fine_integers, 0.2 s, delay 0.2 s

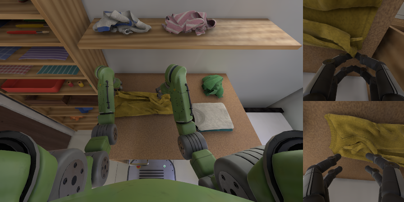R 530 -90 918, 29 6 -96, -19 98 0, 60, tips 18 -38 146, 18 38 147, -18 38 146, -18 -38 146. L 630 256 857, 38 4 -92, -12 99 -1, 0, tips 18 9 145, 18 -6 145, -18 -4 144, -18 6 144. Base. Head 0 57. Camera 107 1 1497, 54 0 -84, 0 -100 0
52980,-8978,91796,-2747,28300,392,5953,1824,-3759,14645,1842,3793,14652,-1842,3778,14642,-1842,-3804,14634,63011,25607,85741,-1717,27403,265,0,1844,895,14535,1842,-637,14490,-1842,-410,14365,-1842,551,14371,0,0,0,-8,10001

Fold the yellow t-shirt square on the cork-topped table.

52857,-8997,91857,-2745,28287,396,5987,1824,-3730,14649,1842,3794,14655,-1842,3752,14647,-1842,-3772,14638,62332,25582,86884,-1686,27081,395,0,1843,-1325,13216,1842,2436,12471,-1842,2487,12469,-1842,-2369,12527,-3,6,3,-5,10000
